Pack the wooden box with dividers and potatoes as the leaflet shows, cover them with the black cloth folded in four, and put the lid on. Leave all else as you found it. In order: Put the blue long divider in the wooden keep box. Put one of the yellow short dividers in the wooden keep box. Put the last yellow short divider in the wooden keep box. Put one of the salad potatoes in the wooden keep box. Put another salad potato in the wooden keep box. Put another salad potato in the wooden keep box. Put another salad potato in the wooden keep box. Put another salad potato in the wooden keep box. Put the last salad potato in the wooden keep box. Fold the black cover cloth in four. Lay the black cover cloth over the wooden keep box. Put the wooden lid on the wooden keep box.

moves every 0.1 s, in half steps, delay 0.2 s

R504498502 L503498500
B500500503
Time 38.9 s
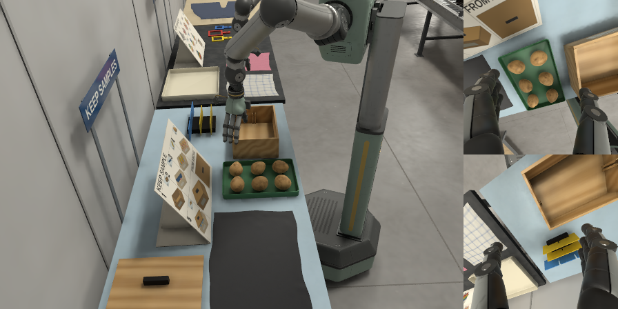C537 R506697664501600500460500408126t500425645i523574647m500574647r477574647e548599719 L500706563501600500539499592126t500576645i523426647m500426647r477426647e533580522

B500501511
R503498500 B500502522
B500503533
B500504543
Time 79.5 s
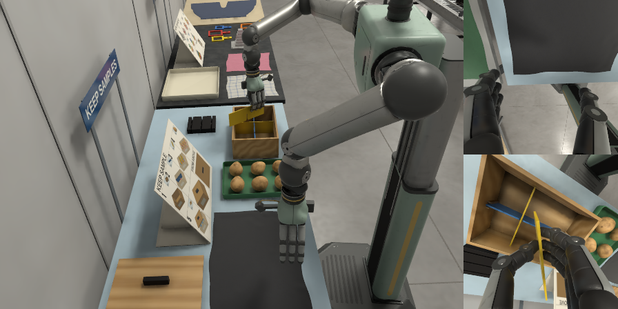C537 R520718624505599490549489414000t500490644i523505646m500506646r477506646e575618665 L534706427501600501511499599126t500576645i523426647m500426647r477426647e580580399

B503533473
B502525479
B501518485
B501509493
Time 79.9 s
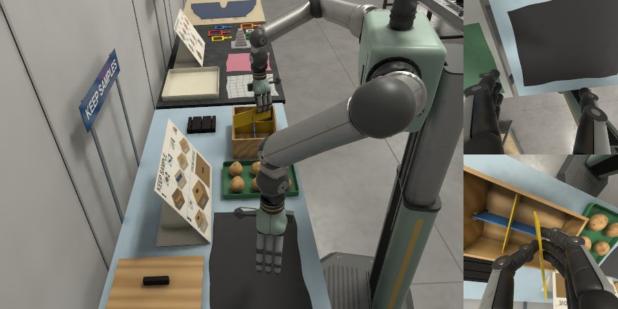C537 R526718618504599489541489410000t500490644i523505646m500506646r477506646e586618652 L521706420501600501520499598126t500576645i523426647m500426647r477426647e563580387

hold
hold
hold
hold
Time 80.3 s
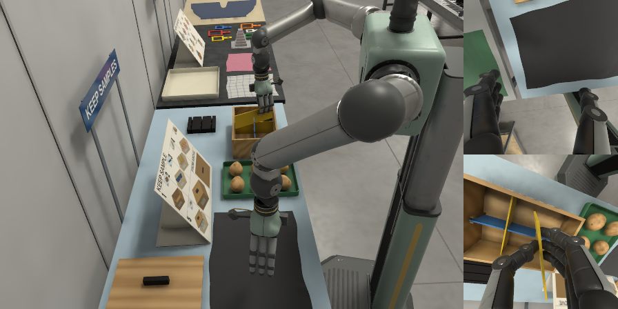C537 R528718617504599489539488409000t500490644i523505646m500506646r477506646e589618648 L518706419501600500522499598126t500576645i523426647m500426647r477426647e558580384

hold
hold
R502500509
R504500520
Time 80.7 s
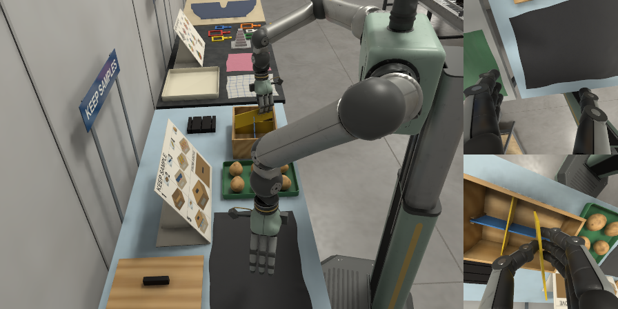C537 R528718617504599489539488409000t500490644i523505646m500506646r477506646e589618648 L518706419501600500522499598126t500576645i523426647m500426647r477426647e558580384

R506500516
hold
hold
R502498499502500499500
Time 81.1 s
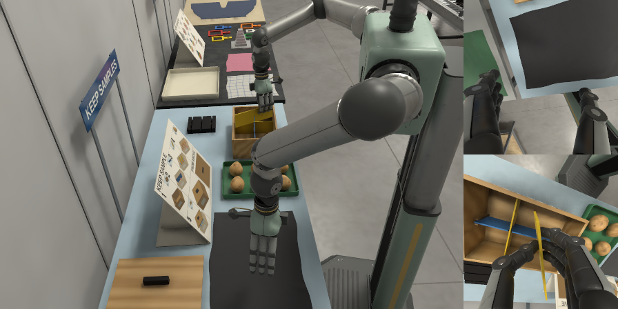C537 R528719620504599489539488409000t500490644i523505646m500506646r477506646e590618649 L518706419501600500522499598126t500576645i523426647m500426647r477426647e558580384

hold
hold
hold
R502516493497500503500
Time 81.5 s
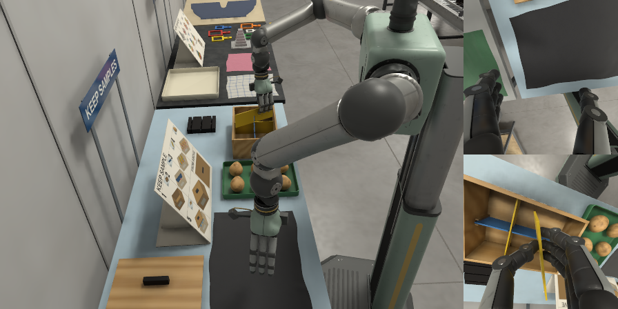C537 R528719620505599490539489409000t500490644i523505646m500506646r477506646e589618648 L518706419501600500522499598126t500576645i523426647m500426647r477426647e558580384

R502532487
R504534489497506500500
R502524490498516501500
R506518489498526501500
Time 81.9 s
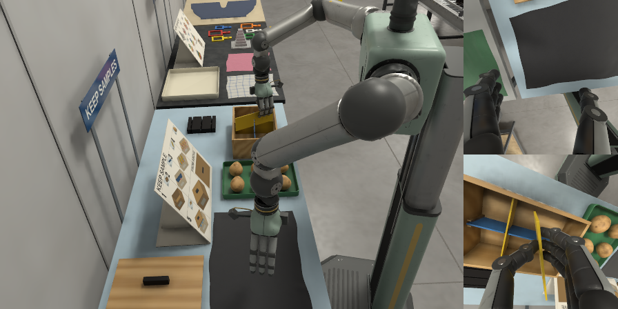C537 R528723618504599488539488409000t500490644i523505646m500506646r477506646e589620648 L519706419501600500522499598126t500576645i523426647m500426647r477426647e558580384

R509512489498532501500
R508508488498534501500
R505504485498536501500
R504506486500532500500i500483492r500485493
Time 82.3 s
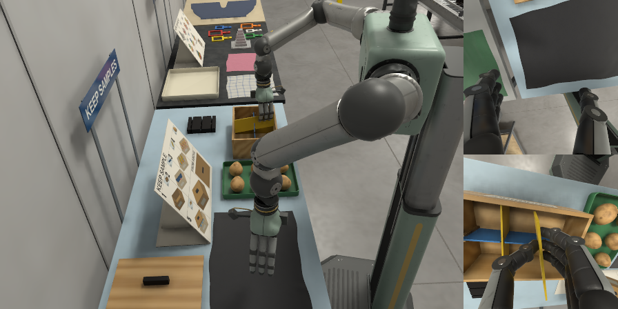C537 R529727616501599487520487403000t500490644i523505646m500506646r477506646e590623649 L518706419501600500522499598126t500576645i523426647m500426647r477426647e558580384

R501510492500524500500
R500520494500514500500
R500530497
R501536502
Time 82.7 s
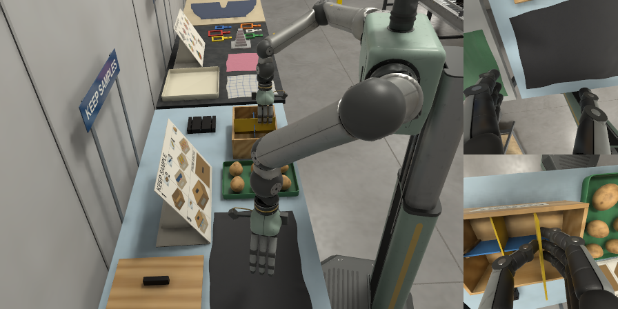C537 R529730613498599487498487401000t500490644i523505646m500506646r477506646e591625649 L518706419501600500522499598126t500576645i523426647m500426647r477426647e558580384

R503536500e486510493
R503524500
hold
hold
